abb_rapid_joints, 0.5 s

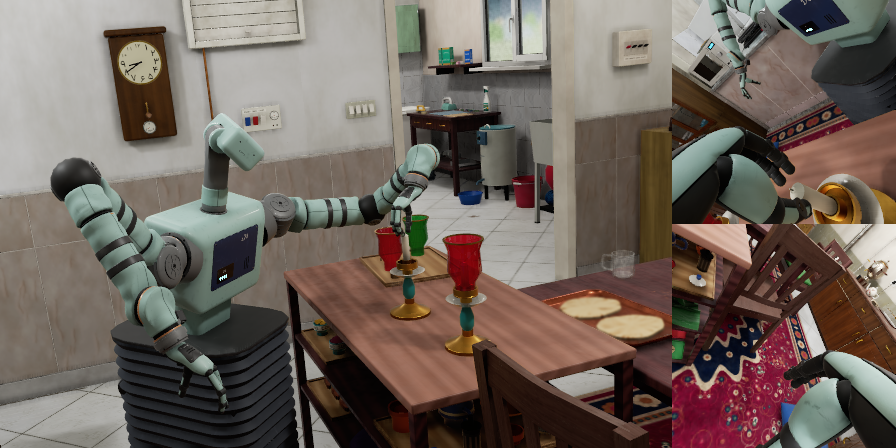R joints 20 145 -51 135 39 1 87, 353 -436 84, -9 1 -100, 100 1 -9, 81, tips 13 -10 103, 18 89 104, 3 90 105. L joints 65 68 -12 93 -116 139 73, 474 285 232, 1 0 -100, 20 98 0, 26, tips 13 -20 105, 18 -60 105, 3 -58 105. Torso joints 158. Base. Camera 1194 -1358 683, -48 85 -23, 88 47 -9
T_ROB_R: MoveAbsJ [19.6,145.4,-50.8,134.8,39.2,0.6,86.7], vmax, fine, tool0;
T_ROB_R: g_MoveTo 80.6;
T_ROB_R: Set_thumb [12.7,-10.4,103.3];
T_ROB_R: Set_index [17.8,89.0,104.3];
T_ROB_R: Set_middle [3.4,89.6,105.3];
T_ROB_L: MoveAbsJ [64.9,67.6,-11.7,93.2,-116.2,138.9,73.5], vmax, fine, tool0;
T_ROB_L: g_MoveTo 26.4;
T_ROB_L: Set_thumb [13.1,-19.7,104.9];
T_ROB_L: Set_index [18.3,-59.5,105.2];
T_ROB_L: Set_middle [2.7,-57.9,105.2];
Set_torso [157.6];
Set_base [0.0,0.0,0.0];

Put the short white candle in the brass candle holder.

T_ROB_R: MoveAbsJ [19.5,145.4,-50.7,134.8,39.2,0.6,86.7], vmax, fine, tool0;
T_ROB_L: MoveAbsJ [66.1,67.9,-12.5,92.3,-116.0,139.6,73.2], vmax, fine, tool0;
T_ROB_L: g_MoveTo 17.1;
T_ROB_L: Set_thumb [13.0,-26.0,104.9];
T_ROB_L: Set_index [17.7,-54.2,105.2];
T_ROB_L: Set_middle [3.7,-54.6,105.3];
Set_base [0.1,0.1,0.0];
